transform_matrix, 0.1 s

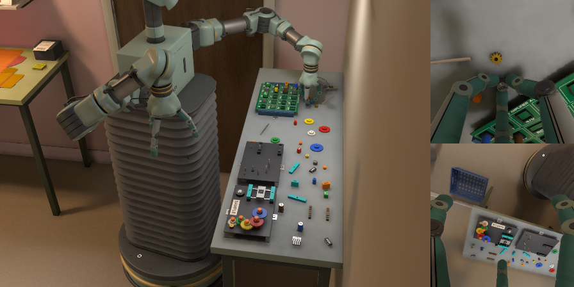R 285 -444 321, 0 0 -100, 0 100 0, 142, tips 0 -82 147, 71 41 147, -71 41 147. L 522 373 16, 0 0 -100, -2 -100 0, 14, tips 0 14 147, 12 -7 147, -14 -8 147. Base. Camera 905 -1489 1164, -33 74 -59, 92 38 -4
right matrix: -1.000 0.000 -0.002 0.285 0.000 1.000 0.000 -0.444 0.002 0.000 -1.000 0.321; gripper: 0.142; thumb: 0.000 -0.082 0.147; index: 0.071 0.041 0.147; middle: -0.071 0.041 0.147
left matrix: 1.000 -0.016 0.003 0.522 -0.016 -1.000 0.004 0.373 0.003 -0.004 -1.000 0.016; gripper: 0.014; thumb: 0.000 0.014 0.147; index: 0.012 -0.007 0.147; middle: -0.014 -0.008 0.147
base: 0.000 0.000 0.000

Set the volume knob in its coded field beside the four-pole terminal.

right matrix: -1.000 0.000 -0.004 0.285 0.000 1.000 0.000 -0.444 0.004 0.000 -1.000 0.321
left matrix: 1.000 -0.016 0.001 0.522 -0.016 -1.000 0.003 0.373 0.001 -0.003 -1.000 0.015; gripper: 0.000; thumb: 0.000 0.010 0.145; index: 0.005 -0.003 0.144; middle: -0.008 -0.004 0.144
